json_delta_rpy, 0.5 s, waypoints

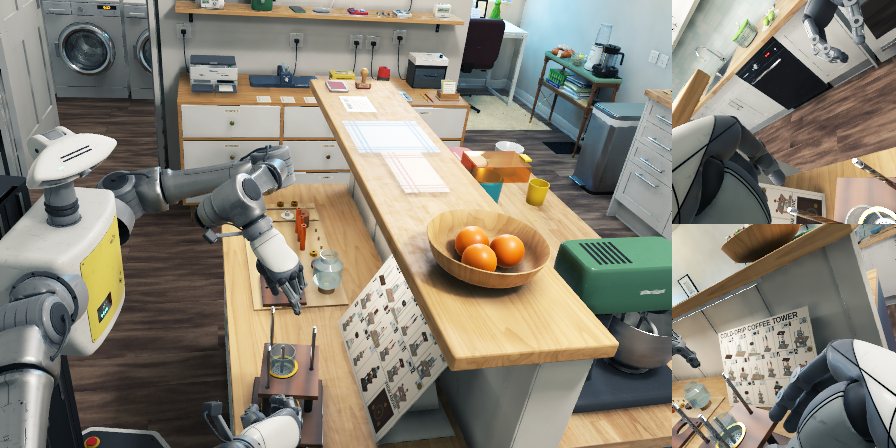R 524 -361 1090, -29 82 -49, 94 33 0, 19, tips 16 33 134, 25 69 135, 6 68 135, -11 69 131. L 535 -114 1133, 21 14 -97, -67 74 -4, 41, tips 12 -12 134, 16 -90 135, 7 -47 80, -11 -44 71. Base. Camera 591 -1080 1888, 3 86 -50, 100 1 8

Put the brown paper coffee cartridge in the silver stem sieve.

{"right": {"position": {"x": 0.4, "y": 1.1, "z": 0.2}, "rotation": {"roll": -0.1, "pitch": 0.0, "yaw": 0.0}, "grip": 0.19, "thumb": {"thumb_x": 0.4, "thumb_y": -0.3, "thumb_z": 0.1}, "index": {"index_x": -0.2, "index_y": -0.1, "index_z": 0.3}, "middle": {"middle_x": 0.0, "middle_y": 0.2, "middle_z": 0.1}, "ring": {"ring_x": 0.0, "ring_y": 0.1, "ring_z": 0.0}}, "left": {"position": {"x": 0.0, "y": 105.0, "z": 9.1}, "rotation": {"roll": -0.9, "pitch": 1.0, "yaw": 4.2}, "grip": 0.40, "thumb": {"thumb_x": -0.2, "thumb_y": 0.9, "thumb_z": -0.1}, "index": {"index_x": 0.0, "index_y": -0.6, "index_z": -0.1}, "middle": {"middle_x": 0.3, "middle_y": -0.2, "middle_z": -0.3}, "ring": {"ring_x": 0.0, "ring_y": -0.1, "ring_z": -0.3}}}
